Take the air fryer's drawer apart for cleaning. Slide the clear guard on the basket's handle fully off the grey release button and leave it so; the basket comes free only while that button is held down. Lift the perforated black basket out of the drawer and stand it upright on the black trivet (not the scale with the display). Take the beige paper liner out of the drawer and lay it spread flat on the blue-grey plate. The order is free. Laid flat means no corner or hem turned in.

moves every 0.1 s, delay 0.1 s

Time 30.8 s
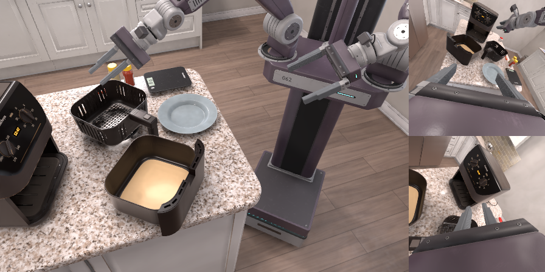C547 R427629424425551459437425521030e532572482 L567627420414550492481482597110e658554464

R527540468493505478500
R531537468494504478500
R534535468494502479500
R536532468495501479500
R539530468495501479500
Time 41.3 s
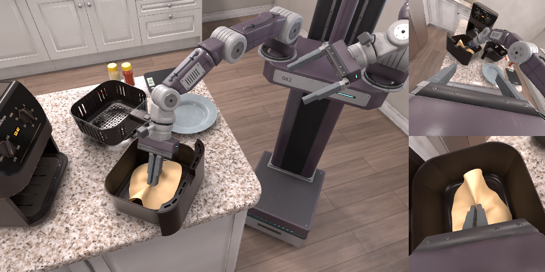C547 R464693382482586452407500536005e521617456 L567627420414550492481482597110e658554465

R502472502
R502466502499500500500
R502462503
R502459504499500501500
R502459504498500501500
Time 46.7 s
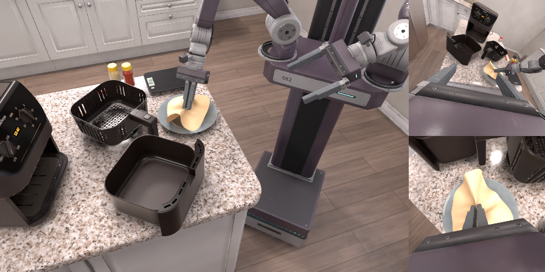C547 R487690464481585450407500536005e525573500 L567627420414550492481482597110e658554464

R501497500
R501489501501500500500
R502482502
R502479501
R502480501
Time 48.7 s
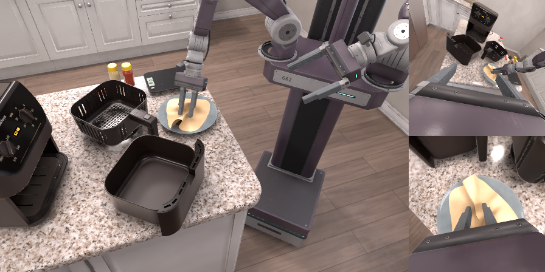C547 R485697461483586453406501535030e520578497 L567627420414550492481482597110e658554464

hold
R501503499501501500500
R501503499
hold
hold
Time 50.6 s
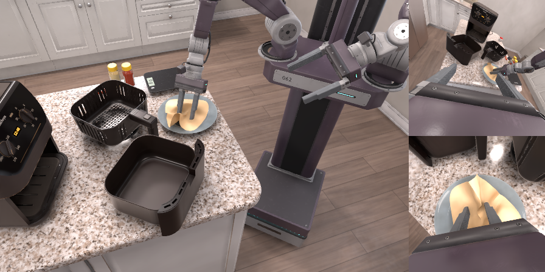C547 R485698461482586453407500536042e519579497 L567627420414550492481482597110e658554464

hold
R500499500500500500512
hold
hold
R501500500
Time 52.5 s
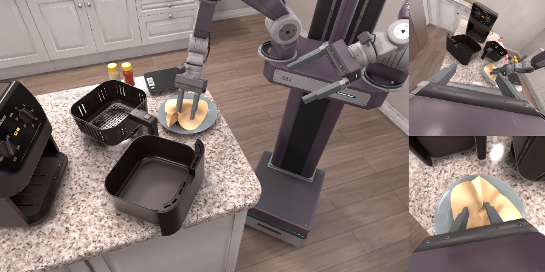C547 R485698461482586453407500536046e519579497 L567627420414550492481482597110e658554464

R501500500500500500490
R501500499500500500495
hold
hold
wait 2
R502503500
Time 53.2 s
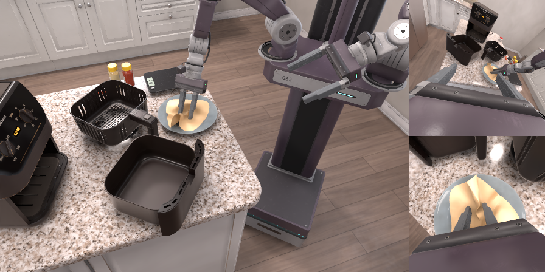C547 R485698461482586453407500536032e519579497 L567627420414550492481482597110e658554464

R502506500
R502508500
R502509500
R501510500
hold
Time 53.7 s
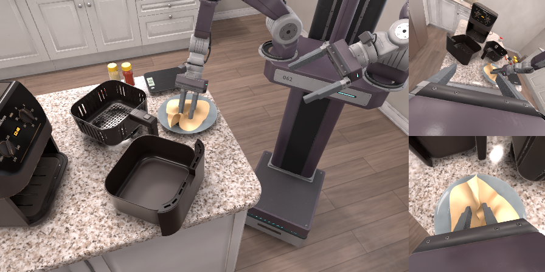C547 R485698461481586452407499536031e519580497 L567627421413550492481482597110e658554464

hold
R501509500502499499509
hold
hold
hold
R501508499502500499509
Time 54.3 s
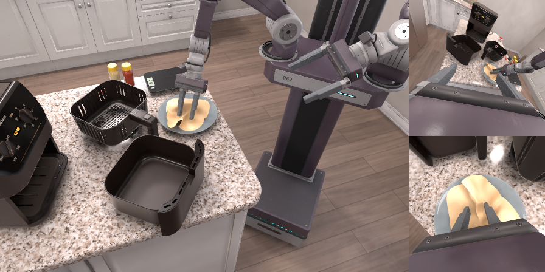C547 R485698462481586452407500536040e519580497 L567627420413550492481482597110e658554464

hold
hold
hold
R501508499501500500509
hold
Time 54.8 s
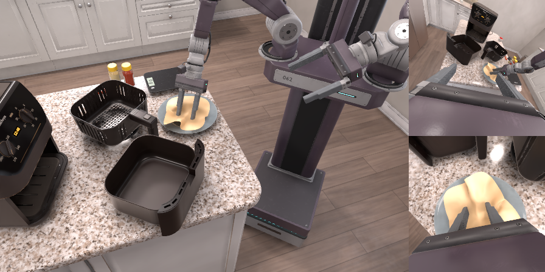C547 R485698462482586452407500536055e519580497 L567627421413550492481482597110e658554464

hold
hold
R501508499502500500510
hold
hold
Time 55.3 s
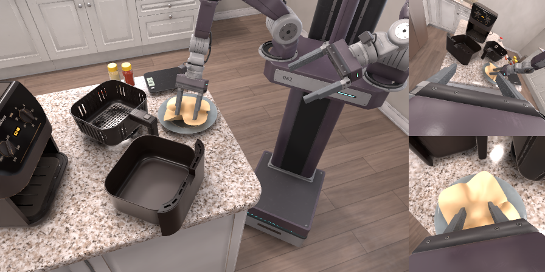C547 R486698461481586452407500536062e519580497 L567627421413550492481482597110e658554464

hold
R499508500501500500508
hold
hold
R498507500
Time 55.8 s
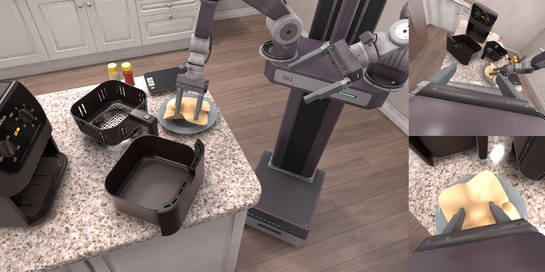C547 R486698461481586452407500536067e519580497 L567627420413550492481482597110e658554464

hold
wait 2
R498498500
R498494500
R498487499501500500500
R501479501
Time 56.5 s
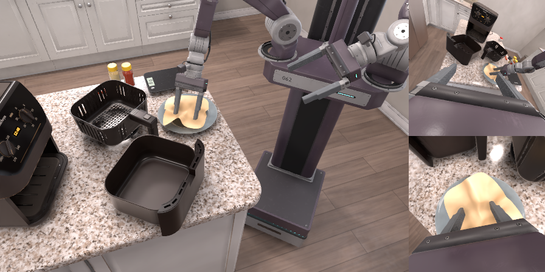C547 R485697461482586453407500536070e520579497 L566627420414550492481482597110e658554464

R502472502501500500500
R503470504
R502474504501500499500
R501480503
R500489501
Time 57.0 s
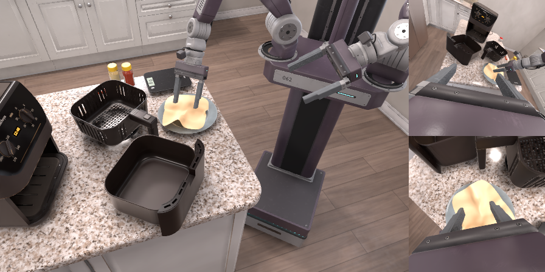C547 R486683463482587454407500536070e529570499 L567627420414550492481482597110e658554464

hold
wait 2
R501499500
hold
hold
R498496492500500500460
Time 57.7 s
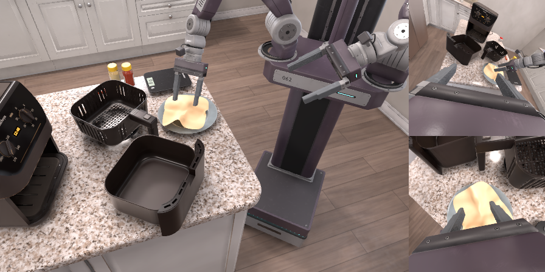C547 R486682463482587454407500536070e531568499 L567627420414550492481482597110e658554464

R496494484499500501460
R494494477499500501460
R493496474499500501460
R492498473500500500470
R493500475500500500500
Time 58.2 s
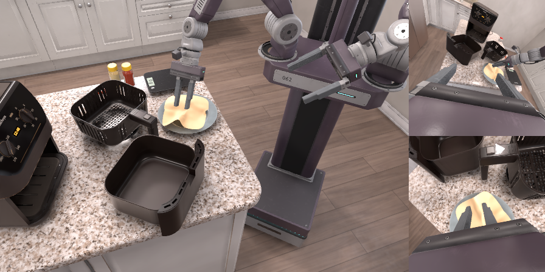C547 R483680453482587454407500536030e531569495 L567627420414550492481482597110e658554464

R495504479
R497509485
R498513492
R499516497
R500517500
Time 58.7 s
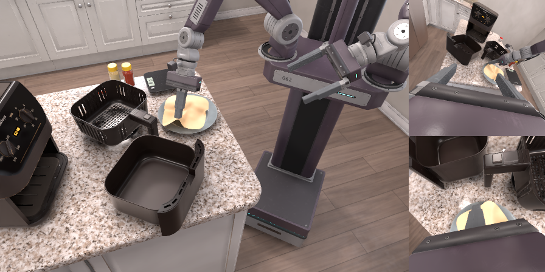C547 R480685445482587454407500536000e528573489 L567627420414550492481482597110e658554464

R500517500
R501515500
R501512500
R501509500
R501507500
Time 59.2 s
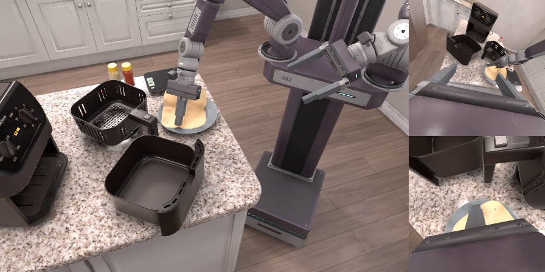C547 R480693445482587454407500536000e523578487 L567627420414550492481482597110e658554464

hold
hold
hold
hold
hold
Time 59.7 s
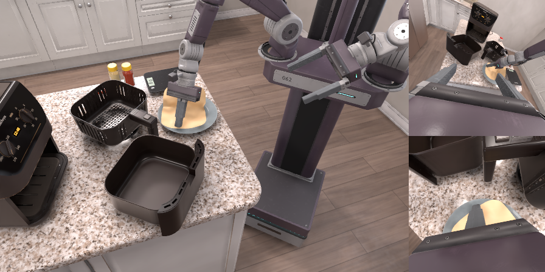C547 R480694445482587454407500536000e522580487 L567627420414550492481482597110e658554464

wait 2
R501493500
R501487500
R501484500
R501482500
R502480500
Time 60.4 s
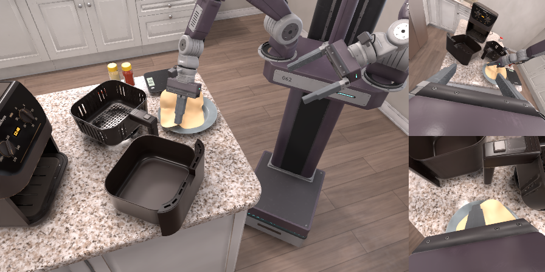C547 R480689445482587454407500536000e524577488 L567627420414550492481482597110e658554464

R502479501
R502476502
R502473504
R502475504
R502480503
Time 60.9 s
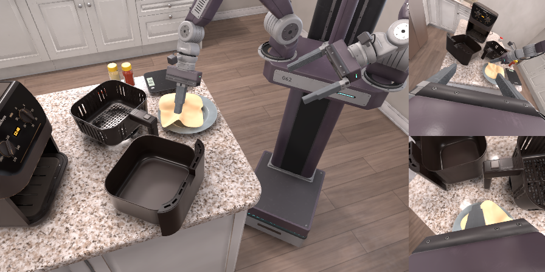C547 R480677446482587454407500536000e531570491 L567627420414550492481482597110e658554464

R502488502
hold
hold
hold
R500504507
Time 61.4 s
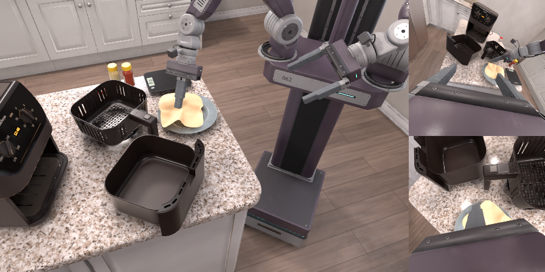C547 R481673447482587454407500536000e534567492 L567627420414550492481482597110e658554464

R500508516
R500512525
R500515530
R500518530500499500500
R501520527
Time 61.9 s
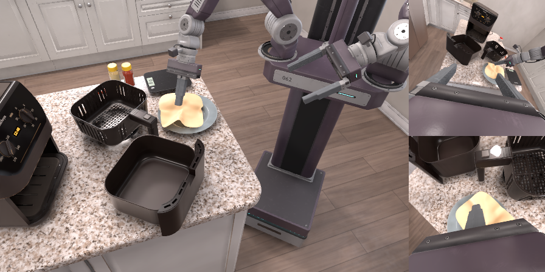C547 R480679458482587453407500536000e531569496 L567627420414550493481482597110e658554464

R501523518
R501524510
R502523505
R502519502
R502515500
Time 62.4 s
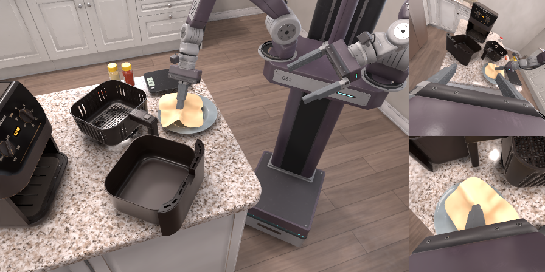C547 R480691465483587453406500535000e523575500 L567627420414550492481482597110e658554464

R502511500
R505506499
R508501498
R511499496
R511499496
